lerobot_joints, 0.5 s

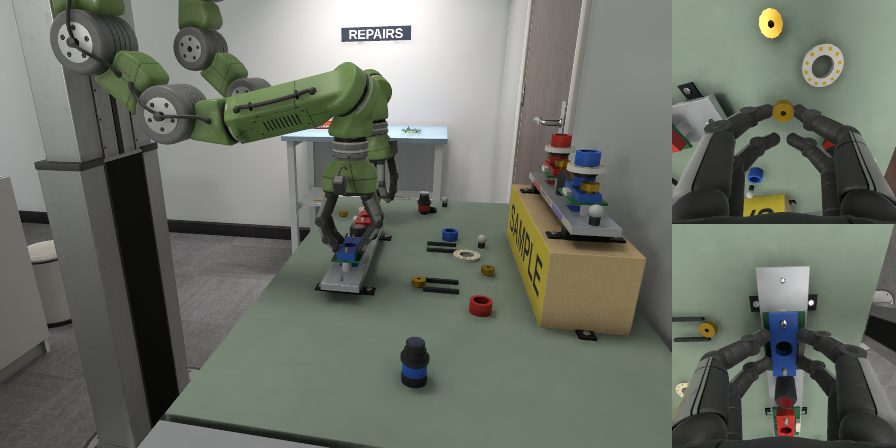R joints -2 -4 40 66 133 129 -44, 504 -184 72, 0 0 -100, -100 0 0, 28, tips 19 -22 146, 18 22 146, -18 22 147, -18 -22 147. L joints -4 -9 45 65 144 114 42, 519 159 60, 12 -3 -99, 26 97 0, 20, tips 19 16 147, 18 -19 147, -18 -12 145, -18 11 145. Torso joints 809. Base. Camera 647 -929 366, -21 92 -33, 98 21 -2
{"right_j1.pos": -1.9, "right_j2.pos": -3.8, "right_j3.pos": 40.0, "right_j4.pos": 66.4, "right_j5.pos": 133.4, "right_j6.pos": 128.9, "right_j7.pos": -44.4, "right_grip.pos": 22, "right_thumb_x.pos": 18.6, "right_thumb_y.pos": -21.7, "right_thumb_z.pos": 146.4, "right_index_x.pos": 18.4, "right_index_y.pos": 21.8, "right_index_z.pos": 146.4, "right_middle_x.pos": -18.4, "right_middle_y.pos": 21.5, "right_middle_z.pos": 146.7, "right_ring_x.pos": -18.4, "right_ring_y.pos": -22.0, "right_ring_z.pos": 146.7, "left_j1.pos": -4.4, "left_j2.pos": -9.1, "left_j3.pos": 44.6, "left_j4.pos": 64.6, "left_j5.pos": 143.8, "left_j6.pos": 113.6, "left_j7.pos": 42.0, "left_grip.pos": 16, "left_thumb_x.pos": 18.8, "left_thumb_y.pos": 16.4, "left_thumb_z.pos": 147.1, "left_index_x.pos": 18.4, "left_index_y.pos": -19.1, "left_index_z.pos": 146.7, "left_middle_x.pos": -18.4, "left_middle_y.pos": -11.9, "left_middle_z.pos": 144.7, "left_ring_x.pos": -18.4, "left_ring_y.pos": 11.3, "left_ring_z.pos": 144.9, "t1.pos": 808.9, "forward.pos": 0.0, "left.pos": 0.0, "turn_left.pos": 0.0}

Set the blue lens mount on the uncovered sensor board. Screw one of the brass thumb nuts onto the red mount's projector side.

{"right_j1.pos": -2.0, "right_j2.pos": -4.5, "right_j3.pos": 42.0, "right_j4.pos": 66.5, "right_j5.pos": 131.8, "right_j6.pos": 131.4, "right_j7.pos": -46.3, "right_grip.pos": 30, "right_thumb_x.pos": 18.6, "right_thumb_y.pos": -26.9, "right_thumb_z.pos": 146.5, "right_index_x.pos": 18.4, "right_index_y.pos": 26.7, "right_index_z.pos": 146.4, "right_middle_x.pos": -18.4, "right_middle_y.pos": 26.6, "right_middle_z.pos": 146.7, "right_ring_x.pos": -18.4, "right_ring_y.pos": -27.1, "right_ring_z.pos": 146.7, "left_j1.pos": 6.2, "left_j2.pos": -13.5, "left_j3.pos": 50.2, "left_j4.pos": 67.2, "left_j5.pos": 141.7, "left_j6.pos": 119.9, "left_j7.pos": 28.3, "left_grip.pos": 4, "left_thumb_x.pos": 18.8, "left_thumb_y.pos": 14.5, "left_thumb_z.pos": 146.1, "left_index_x.pos": 18.4, "left_index_y.pos": -16.4, "left_index_z.pos": 145.9, "left_middle_x.pos": -18.4, "left_middle_y.pos": -14.9, "left_middle_z.pos": 145.7, "left_ring_x.pos": -18.4, "left_ring_y.pos": 14.3, "left_ring_z.pos": 145.9, "t1.pos": 808.8, "forward.pos": 0.0, "left.pos": 0.0, "turn_left.pos": 0.0}
